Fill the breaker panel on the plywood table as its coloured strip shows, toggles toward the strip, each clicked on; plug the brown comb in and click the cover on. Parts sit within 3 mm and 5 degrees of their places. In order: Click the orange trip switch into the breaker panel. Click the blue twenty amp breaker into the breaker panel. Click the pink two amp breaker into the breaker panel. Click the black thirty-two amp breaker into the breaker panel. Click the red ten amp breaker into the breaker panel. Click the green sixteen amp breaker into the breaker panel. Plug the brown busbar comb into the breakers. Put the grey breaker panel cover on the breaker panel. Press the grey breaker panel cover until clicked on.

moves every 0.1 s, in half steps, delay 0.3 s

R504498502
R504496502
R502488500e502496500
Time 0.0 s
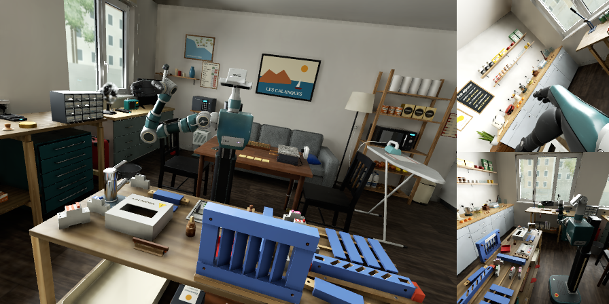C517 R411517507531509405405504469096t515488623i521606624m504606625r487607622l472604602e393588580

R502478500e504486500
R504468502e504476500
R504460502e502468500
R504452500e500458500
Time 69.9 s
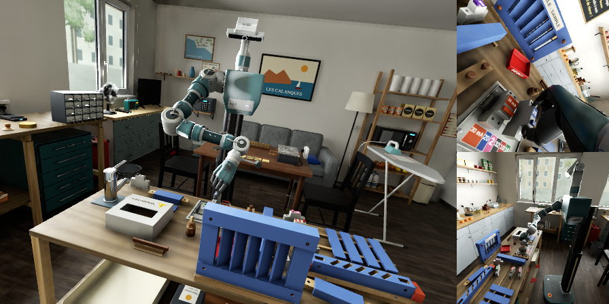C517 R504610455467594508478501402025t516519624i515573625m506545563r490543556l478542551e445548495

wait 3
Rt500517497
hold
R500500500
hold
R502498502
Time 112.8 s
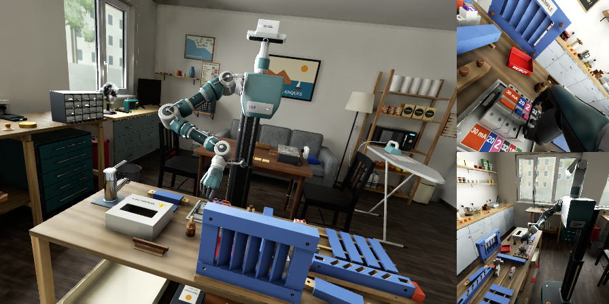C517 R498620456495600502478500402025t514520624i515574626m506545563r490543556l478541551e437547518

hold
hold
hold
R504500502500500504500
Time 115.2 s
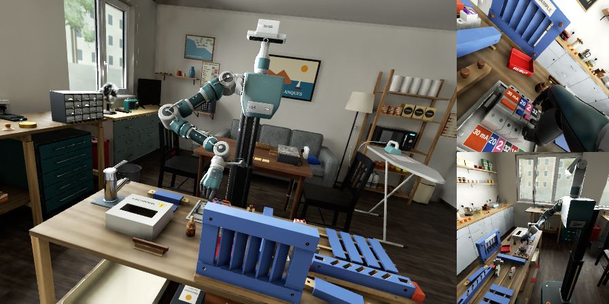C517 R498620456495600501478500402028t514517624i515576625m506545563r490543556l478541551e436548519

Rt501498500i501503500m500498507r500498506l501498505
R502500500i500501500m500499507r500499504
Rt501500500m500500506r500499506
Rr500499505l500500502
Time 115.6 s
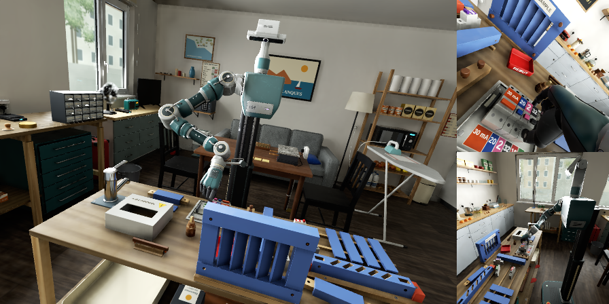C517 R498620456495600501478500402034t514513624i515580625m506544567r490542557l479539553e436548519

Rr500499503
Rm500500501r500500502l500500502
Rr500500501
R502494502t500497500i500503500l501500502
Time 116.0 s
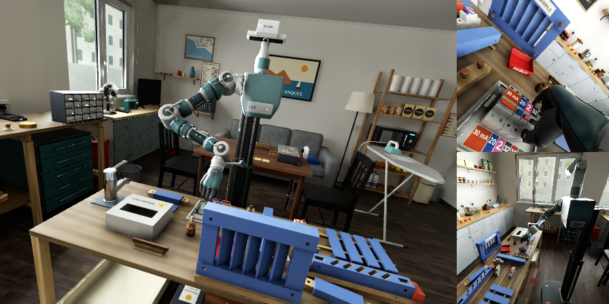C517 R498620456495600501478500402034t515513624i515581625m506544574r490540565l478539557e436548519

R502470502t500494500i500506500e491482495
R506446501500498500500e487474492
R531436498500486500500e494478485
R555442495500474500500e503486476
R574458491500466498500e514494467
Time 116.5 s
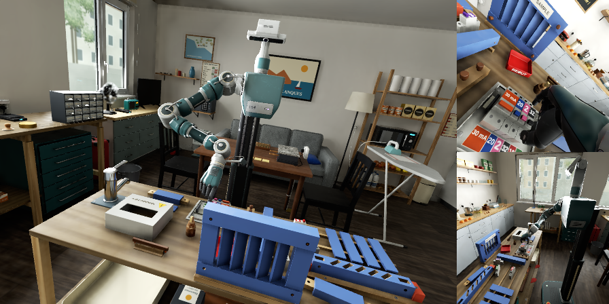C517 R498616456495600501478500402040t515509624i515585625m506543574r490540566l479539559e436546519

R578476490500462498500
R580488490500460500500
R578494492500460500500
R578496492500462498500
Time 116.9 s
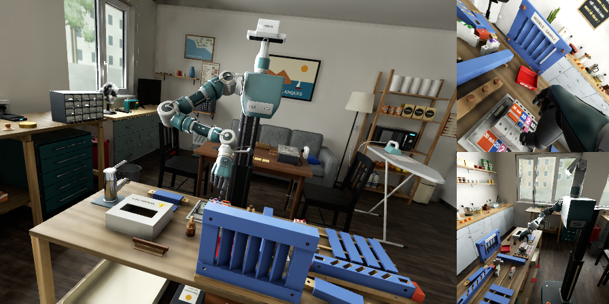C517 R510606454496600500497500400042t515508624i515586625m506543574r490540566l479539559e437544514

R578500490500462498500
R578500490500460498500e533496460
R578500490500460498500e533492458
R578498490500462498500e537494458
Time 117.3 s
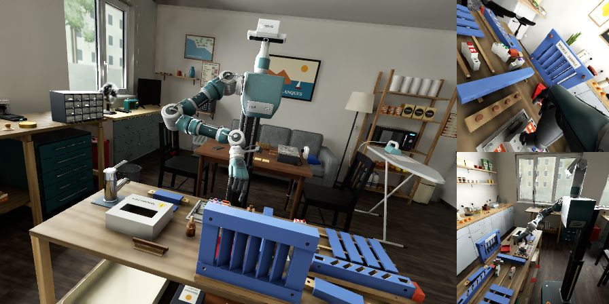C517 R526605452496600499526500403042t515507624i515586625m506543574r490540566l479539559e443545507

R578498490500462498500e541494459
R578498490500460500500
R578498490500460500500
R578500490500462498500
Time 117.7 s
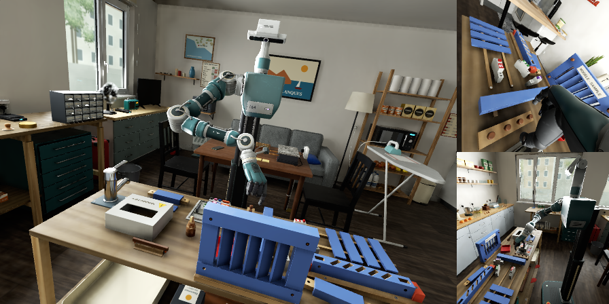C517 R543605449497600499553500415042t515507624i515586625m506543574r490540566l479539559e451545498

R578500490500462498500
R578498490500462498500
R580498490500462498500
R578500490500460500500e567474460
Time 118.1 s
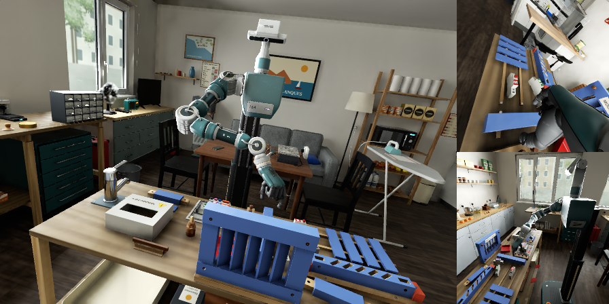C517 R559605446498600499575500434042t515507624i515586625m506543574r490540566l479539559e462543489

R578502490500460500500e573474463
R578504490500462498500e578482471
R574508491502464498500
R555510495500472500500
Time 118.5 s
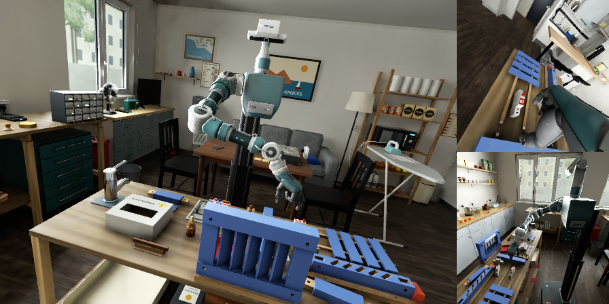C517 R575605444499600499591500459042t515507624i515586625m506543574r490540566l479539559e475539480

R534512498500482500500
R516508502
hold
hold
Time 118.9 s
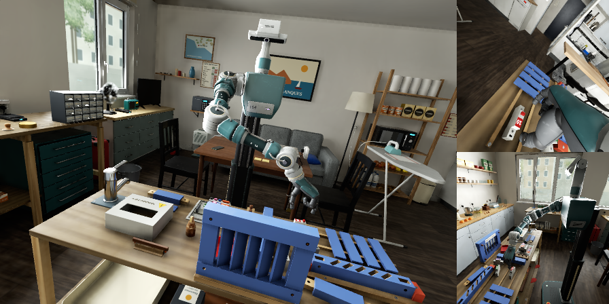C517 R589607441500600500598500481042t515507624i515586625m506543574r490540566l479539559e491536476

hold
hold
hold
hold
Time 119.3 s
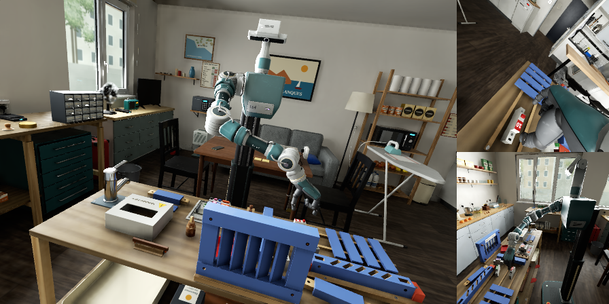C517 R590608441500600500598500482042t515507624i515586625m506543574r490540566l479539559e494537476

R500500502
R500502502
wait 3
R498522504500498500500
R493546505
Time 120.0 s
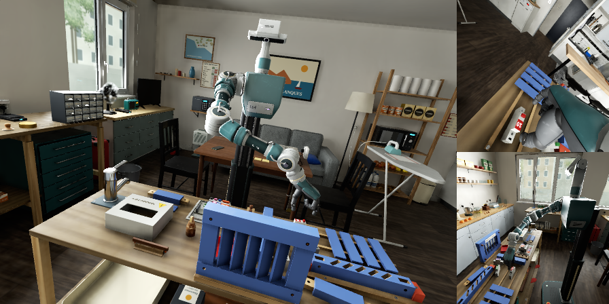C517 R590608441500600500598500482042t515507624i515586625m506543574r490540566l479539559e494537476

R495558505502498500500
R498552504
R502538502
R502524502
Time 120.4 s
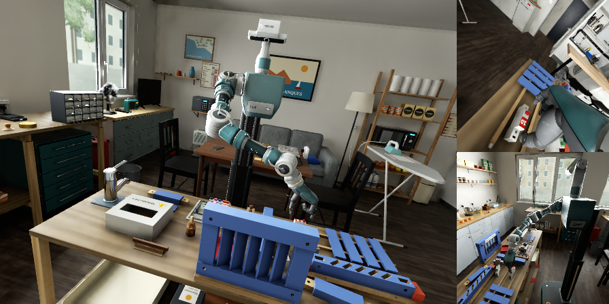C517 R589614442500600500599500483042t515507624i515586625m506543574r490540566l479539559e494540477

hold
hold
hold
R500500502t500507500i500494500
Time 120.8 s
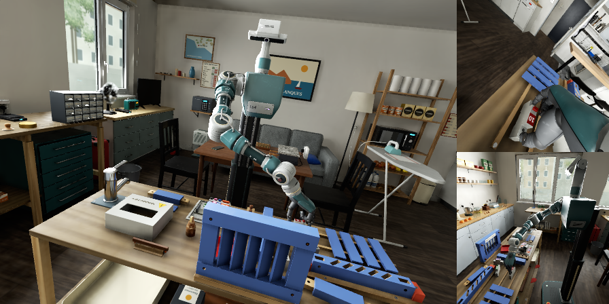C517 R589622442500600501599500484042t515507624i515586625m506543574r490540566l479539559e497545480

Rt500513500i500488500
Rt500513500i500488500
Rt500510500i500488500
Rt500501500i500499500
Rt501503499i501494499m500500499r500500499
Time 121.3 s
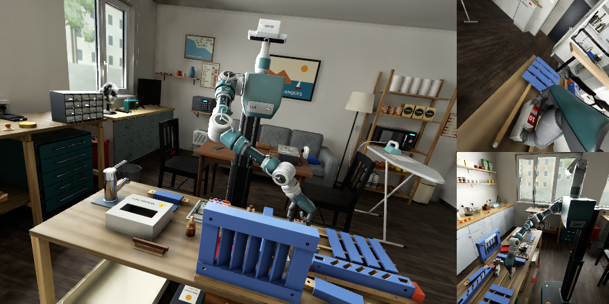C517 R589622442500600501599500484033t515514624i515580625m506543574r490540566l479539559e497545480

Rt502510498i502488497m500500497r500500497l500500498
Rt501515497i502483496
Ri502485497m500500497r500500497l501500497
Rt501517497i502483497m500500497r500500497
Rm500500497r500500497l501501497
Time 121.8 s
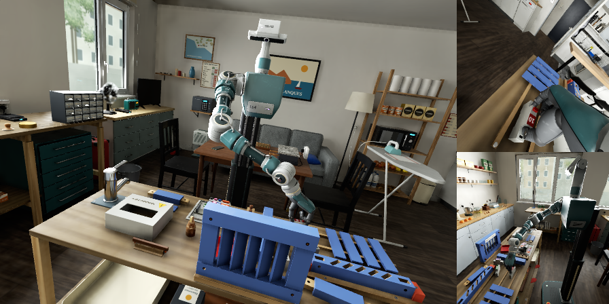C517 R589622442500600501599500484025t515518624i515574625m506544573r490540565l479539559e497545480

Rm500500497r500500497
Rm500500497r500500497l500500498
R502484502t501518497m500500497r500501497l500500498
R502458502e490474485
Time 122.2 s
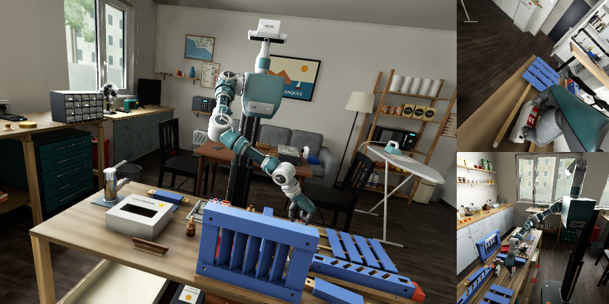C517 R589622442500600501599500484025t515519624i516573625m506544569r490540561l479539555e497545480

R502428502i501484496m500500497l500501498e479458477
R498406504498498500500e471450474
R490396515496494501500m500501498r499501499l500501499
R476398527494488501500
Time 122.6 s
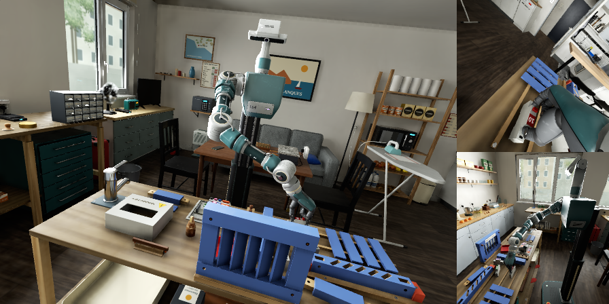C517 R589618442500600501599500484024t515519624i516573625m506544565r490541558l479540553e496543479

R463412540490480503500
R447428552484474502500r500501499l500501500
R438448559482470500500
R434466560482466500500e419472516
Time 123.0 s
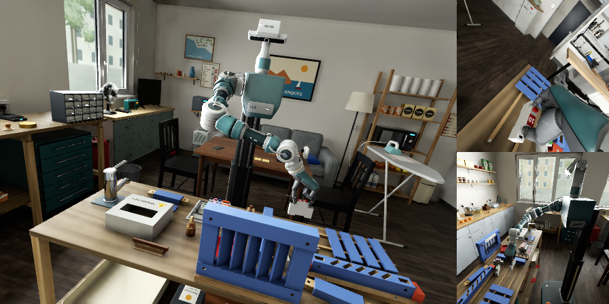C517 R586598444500600498599500488025t515519624i515573625m506544563r490542557l478541551e487532474

R433478556484466500500
R431488554484466498500
R427494549486464496500
R426498545488464497500
